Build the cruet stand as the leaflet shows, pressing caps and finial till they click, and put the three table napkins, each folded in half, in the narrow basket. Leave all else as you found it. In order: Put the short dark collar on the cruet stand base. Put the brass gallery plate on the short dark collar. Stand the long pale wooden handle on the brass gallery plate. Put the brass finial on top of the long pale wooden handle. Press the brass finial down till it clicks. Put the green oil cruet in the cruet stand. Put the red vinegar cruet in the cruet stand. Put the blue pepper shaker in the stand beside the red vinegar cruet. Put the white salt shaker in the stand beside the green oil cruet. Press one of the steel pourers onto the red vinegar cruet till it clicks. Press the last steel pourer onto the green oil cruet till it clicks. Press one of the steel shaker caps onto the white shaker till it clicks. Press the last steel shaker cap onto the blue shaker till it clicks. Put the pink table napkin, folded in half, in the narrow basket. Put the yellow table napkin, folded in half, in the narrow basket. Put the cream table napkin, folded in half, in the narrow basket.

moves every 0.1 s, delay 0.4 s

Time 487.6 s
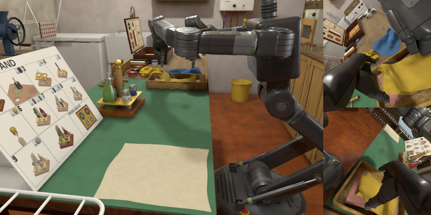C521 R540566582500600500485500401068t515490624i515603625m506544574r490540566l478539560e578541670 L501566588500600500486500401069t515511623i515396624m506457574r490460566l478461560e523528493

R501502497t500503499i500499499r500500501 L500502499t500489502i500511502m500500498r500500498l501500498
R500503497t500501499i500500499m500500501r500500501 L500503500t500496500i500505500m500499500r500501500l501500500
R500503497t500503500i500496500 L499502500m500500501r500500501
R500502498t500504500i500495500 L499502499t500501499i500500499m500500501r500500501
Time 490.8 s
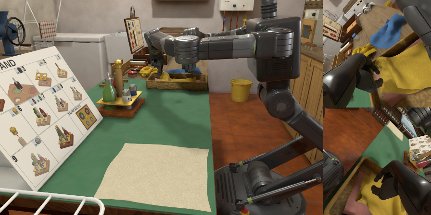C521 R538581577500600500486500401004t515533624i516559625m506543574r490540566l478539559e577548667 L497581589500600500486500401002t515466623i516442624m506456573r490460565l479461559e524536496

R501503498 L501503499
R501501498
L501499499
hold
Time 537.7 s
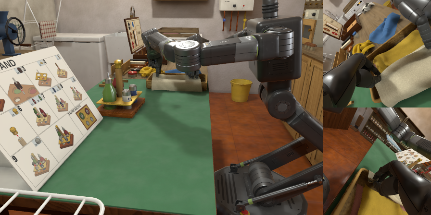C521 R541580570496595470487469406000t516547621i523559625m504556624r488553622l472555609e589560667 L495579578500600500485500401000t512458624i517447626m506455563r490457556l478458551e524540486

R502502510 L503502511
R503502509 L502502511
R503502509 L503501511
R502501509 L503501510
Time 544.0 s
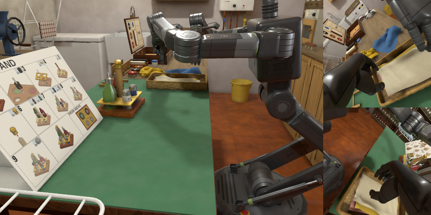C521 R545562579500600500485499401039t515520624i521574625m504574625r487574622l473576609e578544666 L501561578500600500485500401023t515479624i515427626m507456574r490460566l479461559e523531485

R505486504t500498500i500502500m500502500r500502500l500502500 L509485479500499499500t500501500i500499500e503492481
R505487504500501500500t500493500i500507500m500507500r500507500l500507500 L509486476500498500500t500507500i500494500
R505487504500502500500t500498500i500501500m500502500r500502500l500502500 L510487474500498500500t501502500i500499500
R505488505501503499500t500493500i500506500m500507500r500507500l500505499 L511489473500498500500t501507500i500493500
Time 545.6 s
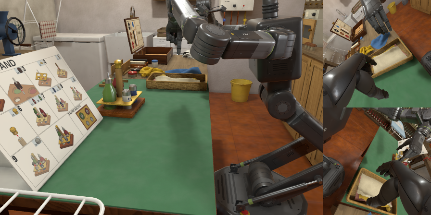C521 R552542588500600499474499403082t515498624i521596626m504595625r487596622l473594607e585534671 L518541536500600500497500400059t515504625i515403626m507456574r490460566l479461559e536524445

R502495502l499505497 L504496489
L502498495499499500500
hold
L501499500500500500500
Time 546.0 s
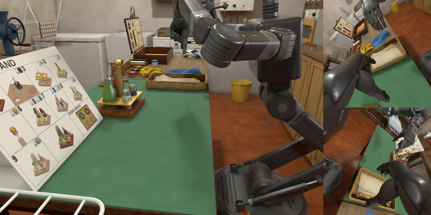C521 R553538591500600500470500405096t514492624i521603625m504602626r487603622l473599605e587532672 L522538525500600501502501400069t515511624i515396624m507456574r490460566l479461559e543524436

hold
R502499500
hold
hold
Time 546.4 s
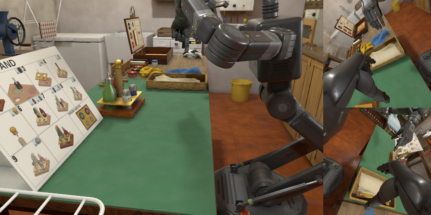C521 R554537591500600500469500405096t515488623i521603625m504606626r487607622l472604602e587531673 L523537523500600500503500400071t515512623i515395624m507456574r490460566l479461559e544524434

L501499501
hold
hold
hold
hold
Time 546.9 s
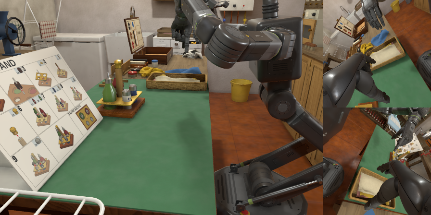C521 R554537591500600500469500405096t515488623i521603625m504606626r487607622l472604602e587531673 L523537523500600500503500400071t515512623i515395624m507456574r490460566l479461559e544524434

hold
hold
hold
hold
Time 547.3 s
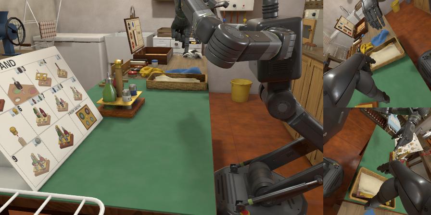C521 R554537591500600500469500405096t515488623i521603625m504606626r487607622l472604602e587531673 L523537523500600500503500400071t515512623i515395624m507456574r490460566l479461559e544524434

hold
hold
hold
hold
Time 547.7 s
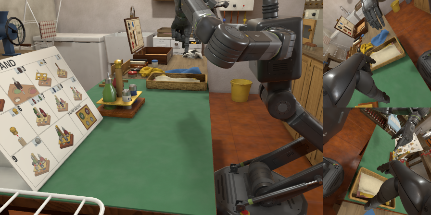C521 R554537591500600500469500405096t515488623i521603625m504606626r487607622l472604602e587531673 L523537523500600500503500400071t515512623i515395624m507456574r490460566l479461559e544524434

done
